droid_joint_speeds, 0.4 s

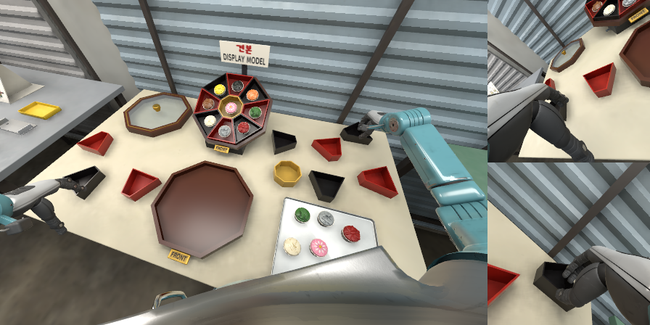R joints 18 50 4 80 30 -52 24, 530 -600 61, 19 -10 -98, 85 -48 22, 24, tips 15 27 125, 21 66 125, 4 66 125. L joints -4 101 -17 126 47 -36 59, 407 391 102, 0 0 -100, -100 5 0, 96, tips 15 12 123, 21 -106 124, 4 -106 125. Torso joints 336. Base. Head -13 53. Camera 131 -17 534, 59 -13 -79, -22 -98 0

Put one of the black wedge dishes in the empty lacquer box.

[0.00, -0.04, -0.02, -0.07, -0.03, 0.08, -0.02, 0.75, 0.000, 0.000, 0.000, 0.000, 0.000, 0.000, 0.000, 0.000, 0.000, 0.00, 0.00, 0.00, 0.00, 0.00, 0.00, 0.00, 0.00, 0.000, 0.000, 0.000, 0.000, 0.000, 0.000, 0.000, 0.000, 0.000, 0.000, 0.000, 0.000, 0.000, 0.00, 0.00]
